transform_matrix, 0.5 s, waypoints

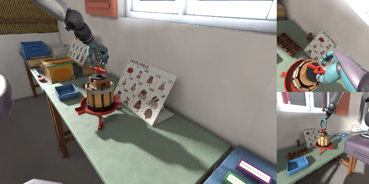R 529 23 312, -1 1 -100, 98 20 -1, 44, tips 15 17 124, 24 76 126, 6 77 125, -10 41 65, -22 39 59. Base. Camera 199 -724 569, 56 69 -46, 79 -61 5
matrix: -0.201 0.979 -0.008 0.529 0.979 0.201 0.005 0.023 0.007 -0.007 -1.000 0.312; gripper: 0.044; thumb: 0.015 0.017 0.124; index: 0.024 0.076 0.126; middle: 0.006 0.077 0.125; ring: -0.010 0.041 0.065; little: -0.022 0.039 0.059
base: 0.000 0.000 0.000

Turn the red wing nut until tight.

matrix: -0.201 0.980 -0.010 0.530 0.980 0.201 0.005 0.023 0.007 -0.009 -1.000 0.321; thumb: 0.023 0.021 0.124; index: 0.024 0.082 0.126; middle: 0.006 0.079 0.126; ring: -0.010 0.040 0.067; little: -0.021 0.039 0.058
